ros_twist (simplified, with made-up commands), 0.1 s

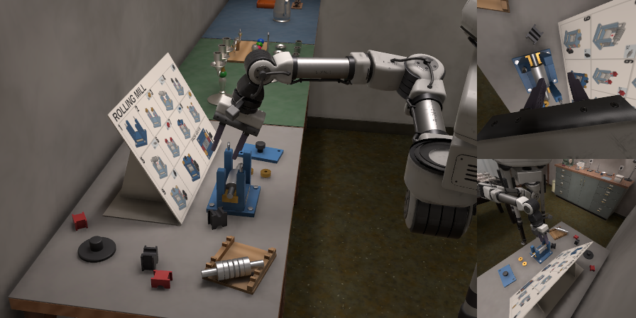R 737 -141 158, 32 13 -94, 90 26 34, 43. Base. Camera 227 910 788, 36 -79 -49, -91 -42 1

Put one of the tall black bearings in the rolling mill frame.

twist: {linear: {x: 0.016, y: 0.206, z: 0.022}, angular: {x: 0.29, y: 0.45, z: 0.07}}
gripper: {position: 0.043}
cmd_vel: {linear: {x: 0.000, y: 0.000}, angular: {z: 0.00}}
